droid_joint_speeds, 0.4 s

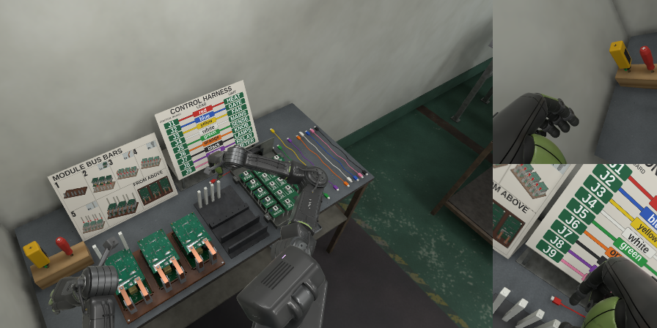R joints 131 100 -116 111 61 -81 51, 392 -548 190, 1 1 -100, 77 -64 0, 12, tips 15 28 124, 15 66 125, 6 43 74, -10 40 66, -21 39 59. L joints 119 23 -86 84 80 -94 67, 538 78 380, 0 0 -100, -99 -14 0, 65, tips 15 -6 124, 21 -87 125, 4 -87 125, -13 -87 122, -28 -90 109. Torso joints 399. Base. Camera 92 278 1339, 13 -62 -78, -96 -27 5

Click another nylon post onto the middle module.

[-0.04, 0.12, -0.14, -0.02, -0.11, 0.19, -0.03, 0.88, 0.000, 0.000, 0.000, 0.000, 0.000, 0.000, 0.000, 0.000, 0.000, 0.000, 0.000, 0.000, 0.000, 0.000, 0.000, -0.01, 0.00, 0.00, 0.01, 0.00, 0.00, 0.01, 0.31, 0.000, 0.000, 0.000, 0.000, 0.000, 0.000, 0.000, 0.000, 0.000, 0.000, 0.000, 0.000, 0.000, 0.000, 0.000, 0.003, 0.000, 0.000, 0.000]
